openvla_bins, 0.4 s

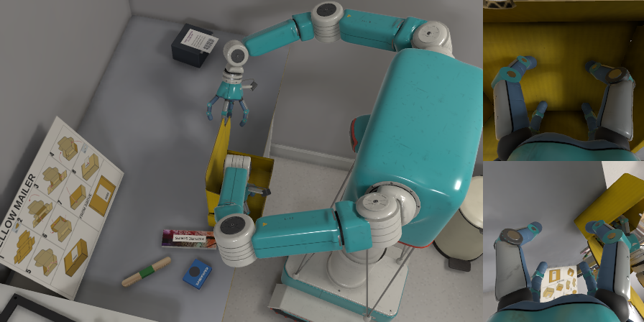R -48 -130 1691, -14 90 40, -17 38 -91, 85, tips 0 -49 123, 50 0 123, 0 50 123, -50 0 123. L -16 127 1637, -2 51 86, 52 74 -42, 86, tips 0 50 123, 58 0 123, 0 -50 123, -56 0 123. Base. Camera 2283, 2 -51 -86

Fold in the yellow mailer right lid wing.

150 147 117 128 128 128 174 128 128 128 128 128 128 128 128 128 128 128 128 128 128 128 128 128 128 81 128 117 127 106 128 125 128 142 126 148 128 125 128 128 128
